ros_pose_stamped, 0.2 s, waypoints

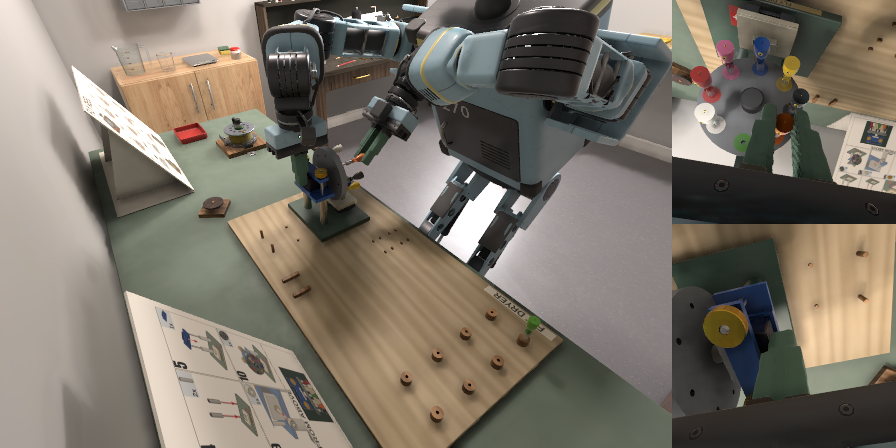R 587 -37 135, 0 0 -100, 100 1 0, 0. L 448 -6 155, 71 1 -71, -1 100 0, 14. Base. Camera 856 522 522, -41 -65 -64, -83 55 -3
right_pose: {position: {x: 0.5869, y: -0.0373, z: 0.1349}, orientation: {x: 0.703, y: 0.711, z: 0.002, w: 0.001}}
right_gripper: {position: 0.0000}
left_pose: {position: {x: 0.4475, y: -0.0061, z: 0.1551}, orientation: {x: -0.003, y: 0.924, z: 0.003, w: 0.382}}
left_gripper: {position: 0.0145}
base: {forward: 0.0000, left: 0.0000, turn_left: 0.000}

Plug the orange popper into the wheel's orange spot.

right_pose: {position: {x: 0.5865, y: -0.0374, z: 0.1351}, orientation: {x: 0.703, y: 0.711, z: 0.002, w: 0.001}}
left_pose: {position: {x: 0.4510, y: -0.0061, z: 0.1551}, orientation: {x: -0.003, y: 0.924, z: 0.003, w: 0.382}}
left_gripper: {position: 0.0005}
base: {forward: 0.0001, left: 0.0000, turn_left: 0.000}
